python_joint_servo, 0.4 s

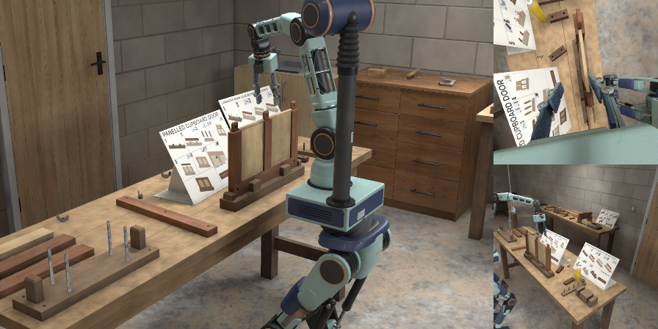R joints 1 14 -28 90 -6 70 56, 454 -261 358, 2 -25 -97, -99 -12 1, 62. Torso joints 349. Base. Camera -896 1783 905, 55 -77 -32, -82 -58 0
arm.servo_j([0.022, 0.239, -0.494, 1.563, -0.103, 1.230, 0.977])
arm.gripper.move(0.062)
torso.move(0.349)
base.move(0.000, 0.000, 0.000)

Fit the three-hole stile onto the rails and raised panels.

arm.servo_j([-0.061, 0.278, -0.399, 1.478, -0.088, 1.313, 0.893])
arm.gripper.move(0.072)
